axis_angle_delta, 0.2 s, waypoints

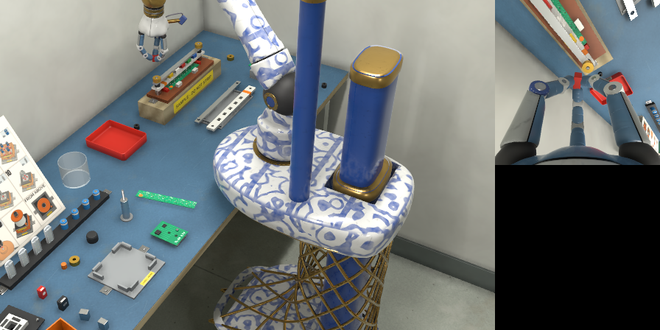R 595 -174 203, 10 -1 -99, -34 94 -4, 9, tips 0 -13 147, 11 7 147, -10 6 145. Base. Camera -530 1265 1275, 37 -67 -64, -87 -48 0

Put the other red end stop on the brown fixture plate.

position: -4.7 -2.4 1.0; rotation: 0.04 0.14 -0.99 5.0; gripper: 0.0; thumb: 0.0 1.2 -0.6; index: -1.4 -1.1 -0.9; middle: 1.1 -0.8 -0.7
base: 0.0 0.0 0.0
